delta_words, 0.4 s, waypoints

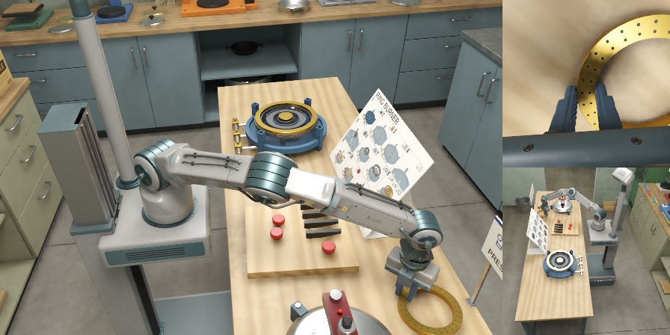R 342 903 646, 0 100 0, 77 0 -64, 20. Base. Camera 922, -3 60 80, 100 5 0

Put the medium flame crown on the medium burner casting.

R left 1 up 32 away 3 tipaway 0 close 19 B500500500
